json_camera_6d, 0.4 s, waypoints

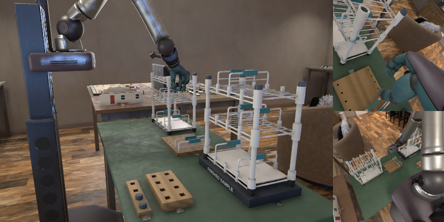R 59 -108 1274, 2 97 23, 63 -19 76, 36, tips 15 21 125, 24 72 126, 7 72 125, -10 40 66, -21 39 59. Base. Camera 481, -1 -97 -23
{"arm": {"position": [0.059, -0.108, 1.274], "rotation": [-0.779, -0.132, 0.613, 0.627, -0.191, 0.755], "gripper": 0.036, "thumb": [0.015, 0.021, 0.125], "index": [0.024, 0.072, 0.126], "middle": [0.007, 0.072, 0.125], "ring": [-0.010, 0.040, 0.066], "little": [-0.021, 0.039, 0.059]}, "base": [0.000, 0.000, 0.000]}

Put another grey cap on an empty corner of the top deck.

{"arm": {"position": [0.032, -0.012, 1.134], "rotation": [-0.634, -0.168, 0.755, 0.773, -0.157, 0.615], "gripper": 0.036, "thumb": [0.015, 0.020, 0.125], "index": [0.024, 0.072, 0.126], "middle": [0.007, 0.072, 0.125], "ring": [-0.010, 0.040, 0.065], "little": [-0.021, 0.039, 0.059]}, "base": [0.000, 0.000, 0.000]}
